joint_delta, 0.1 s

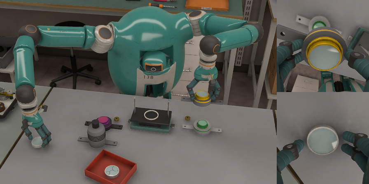R joints 72 109 -79 91 109 -70 -49, 368 -589 23, 0 1 -100, 69 72 1, 62, tips 0 -40 146, 12 39 147, -12 39 147. L joints 109 49 -68 91 -76 99 -31, 476 81 176, -1 -1 -100, -15 -99 1, 62, tips 0 42 145, 12 -37 146, -12 -36 147. Torso joints 461. Base. Camera 1516 -469 1051, -78 21 -59, 27 96 -2

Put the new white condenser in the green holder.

R494497497500499509501501t500499500i500500500m500500500 L500500500500500500500485t500471494i500524494m500523495 B500500500
